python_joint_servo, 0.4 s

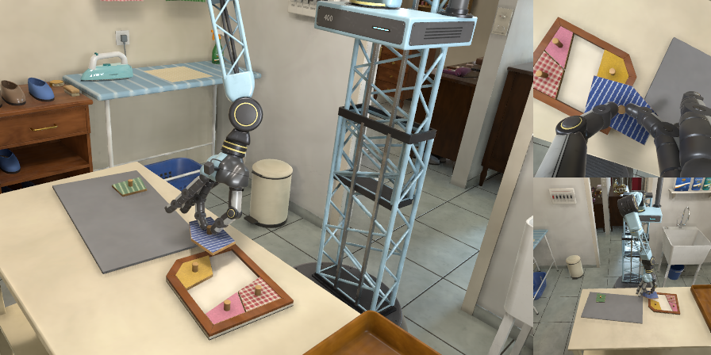R joints 9 75 23 110 28 -29 33, 677 146 98, 38 11 -92, 38 -92 5, 10, tips 0 -19 177, 30 107 171, 0 15 179, -30 104 172. Torso joints 892. Camera 1191 1011 702, -56 -71 -43, -81 59 7
arm.servo_j([0.156, 1.314, 0.402, 1.914, 0.480, -0.510, 0.571])
arm.gripper.move(0.010)
arm.move_thumb(0.000, -0.019, 0.177)
arm.move_index(0.030, 0.107, 0.171)
arm.move_middle(0.000, 0.015, 0.179)
arm.move_ring(-0.030, 0.104, 0.172)
torso.move(0.892)

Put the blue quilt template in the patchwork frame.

arm.servo_j([0.018, 1.358, 0.419, 1.860, 0.577, -0.548, 0.583])
arm.gripper.move(0.000)
arm.move_thumb(0.000, -0.013, 0.175)
arm.move_index(0.030, 0.112, 0.167)
arm.move_middle(0.000, 0.006, 0.176)
